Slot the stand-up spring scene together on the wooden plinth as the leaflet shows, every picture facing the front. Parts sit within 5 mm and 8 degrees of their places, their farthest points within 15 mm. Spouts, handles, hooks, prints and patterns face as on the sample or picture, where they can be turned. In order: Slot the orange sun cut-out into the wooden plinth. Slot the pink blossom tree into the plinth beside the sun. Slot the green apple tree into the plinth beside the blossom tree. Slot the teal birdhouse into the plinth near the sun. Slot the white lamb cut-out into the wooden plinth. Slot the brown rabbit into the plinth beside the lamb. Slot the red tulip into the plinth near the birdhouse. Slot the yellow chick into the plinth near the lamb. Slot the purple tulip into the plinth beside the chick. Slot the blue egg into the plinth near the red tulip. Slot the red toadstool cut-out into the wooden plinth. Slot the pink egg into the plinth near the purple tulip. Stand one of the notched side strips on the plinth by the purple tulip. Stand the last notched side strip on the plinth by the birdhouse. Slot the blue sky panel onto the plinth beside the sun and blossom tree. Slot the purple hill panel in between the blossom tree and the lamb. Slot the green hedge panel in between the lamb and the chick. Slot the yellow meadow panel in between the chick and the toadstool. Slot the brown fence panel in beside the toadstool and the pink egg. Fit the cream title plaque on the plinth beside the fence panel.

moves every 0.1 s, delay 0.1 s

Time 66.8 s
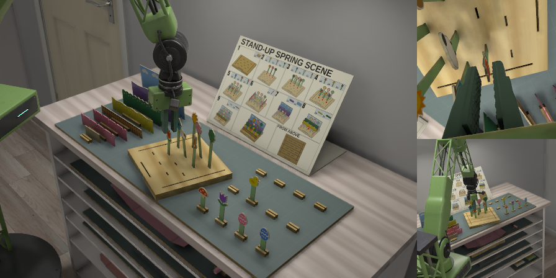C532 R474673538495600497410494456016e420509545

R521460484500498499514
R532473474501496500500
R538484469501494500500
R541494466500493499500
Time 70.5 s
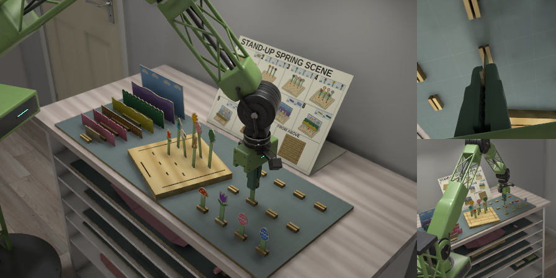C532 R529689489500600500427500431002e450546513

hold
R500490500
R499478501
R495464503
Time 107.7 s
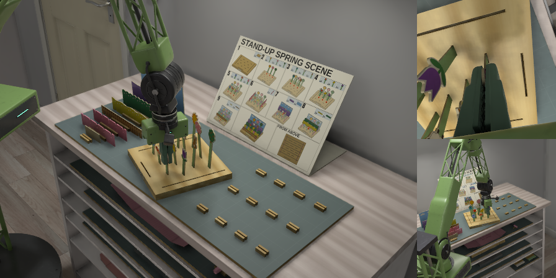C532 R473689514500600500410500456002e429519525

R500507500498500503500
R501508500498500505500
hold
R500501500
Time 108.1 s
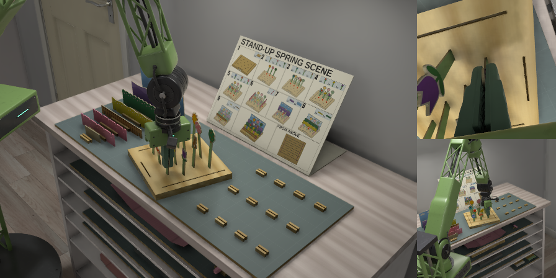C532 R473691514495600498410495456002e432521526

hold
hold
R500501500500500500510
hold
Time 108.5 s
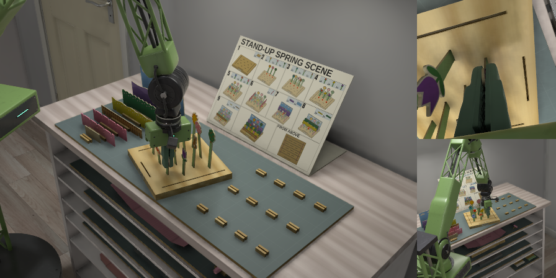C532 R473691514495600498410495456003e432522526

hold
hold
R500494501
R501485501
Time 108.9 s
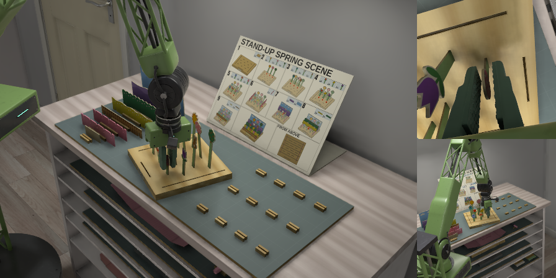C532 R473690514495600498410495456016e432521526

R501472501
R502462501
R502462501
R501471500
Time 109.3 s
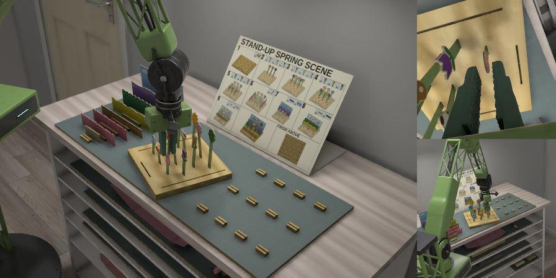C532 R474676515496600498410495456016e422512529

R501484500
R500494500
hold
R500500500
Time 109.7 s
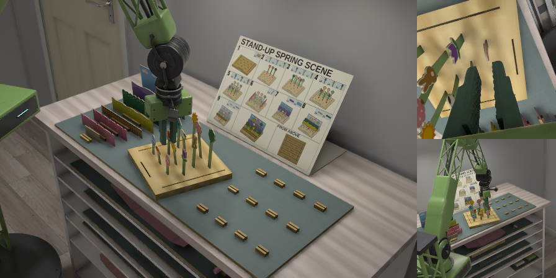C532 R474672514495600498410495456016e419510530

hold
B498501500
B491505500
B482510501
B473514501
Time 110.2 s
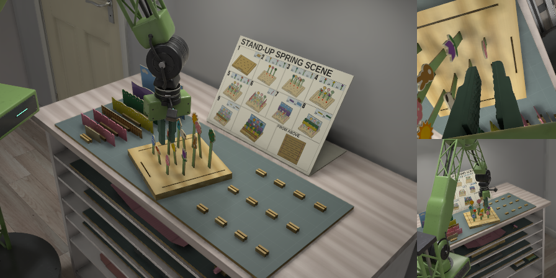C532 R472672518495600498410495456016e416510533

B464518502
B457523502
B451527502
B446529502
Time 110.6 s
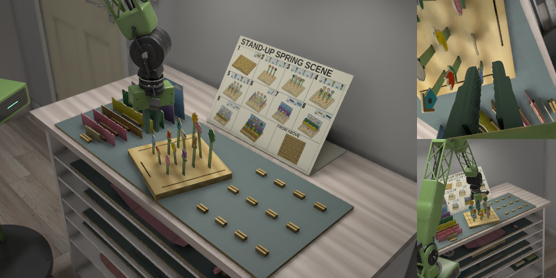C532 R458672533495600498411495455016e403510548

B442530503
B440531503
B441532503
B442532503
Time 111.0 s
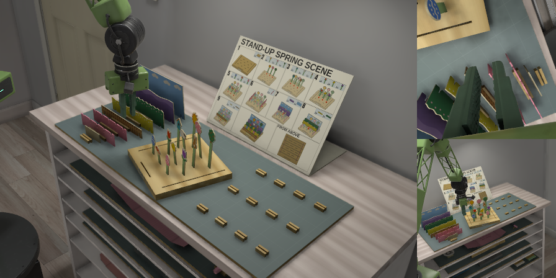C532 R438672556495600498411495455016e383510570

B445530503
B449528502
B455525502
B461521502
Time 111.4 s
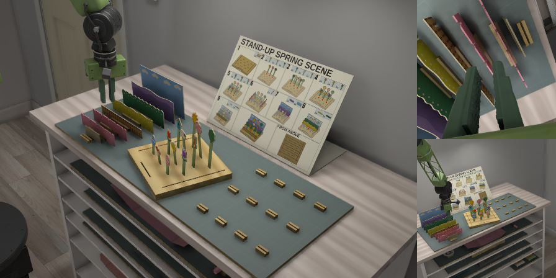C532 R421672576495600498411495454016e365510589

B469517502
B478512501
B487507500
hold
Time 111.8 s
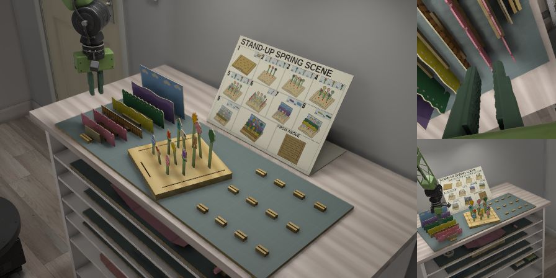C532 R413672585496600498412495454016e357510598

hold
hold
hold
hold
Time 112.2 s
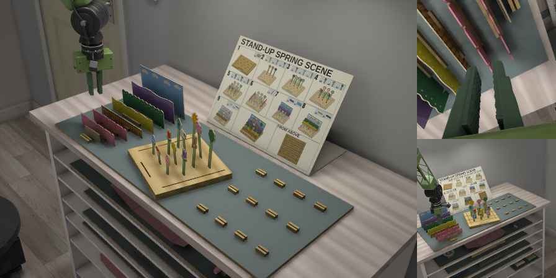C532 R413672585495600498412495454016e357510598

hold
R498495499500499500508
R497492498500498500500
R494498497500495499500
R492508496501491498500
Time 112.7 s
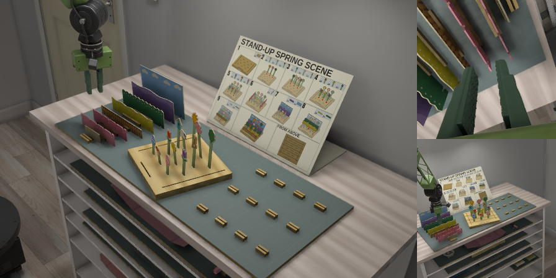C532 R412670584496600498413495452024e355508598

R490518495502488498500
R488523494501486498500
R489529495501487498500
R490530496501490499500
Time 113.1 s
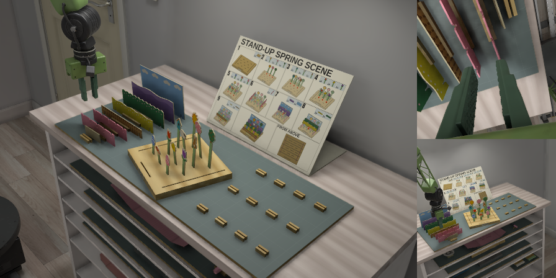C532 R407678582499600499423499436024e359512594

R494525497501494500500
R498517498
R498508499
R499503500
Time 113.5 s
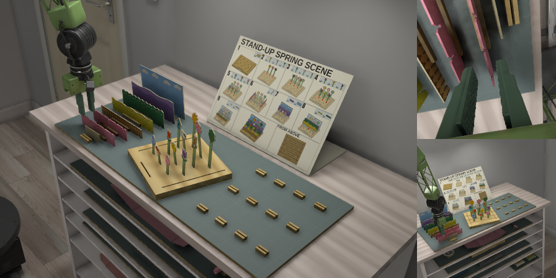C532 R405687581500600500428500431024e364517592

hold
hold
R501505500
R501511499
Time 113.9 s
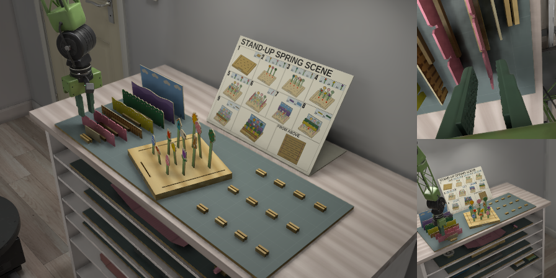C532 R405688581500600500428500431024e365518591

R501518499
R500520500499500499500
R500516500
R500510500
